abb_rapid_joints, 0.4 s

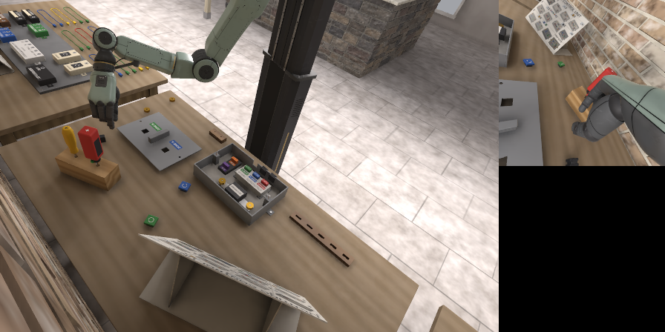R joints 17 21 88 41 -99 -70, 618 -15 147, 2 7 -100, 44 89 8, 14, tips 20 33 148, 20 79 150, 8 53 89, -13 48 79. Torso joints 781. Base. Camera 728 876 835, -47 -53 -71, -84 51 17
MoveAbsJ [16.9,21.4,87.8,41.3,-98.8,-69.9], vmax, fine, tool0;
g_MoveTo 14.0;
Set_thumb [19.6,32.9,148.5];
Set_index [20.4,79.4,150.4];
Set_middle [8.4,52.7,89.3];
Set_ring [-13.4,48.5,79.3];
Set_torso [781.1];
Set_base [0.0,0.0,0.0];

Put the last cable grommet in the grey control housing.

MoveAbsJ [21.0,34.0,65.0,41.9,-102.0,-89.9], vmax, fine, tool0;
g_MoveTo 13.4;
Set_thumb [20.0,33.3,148.5];
Set_index [21.0,80.0,150.4];
Set_middle [8.3,52.7,89.5];
Set_ring [-13.4,48.1,78.6];
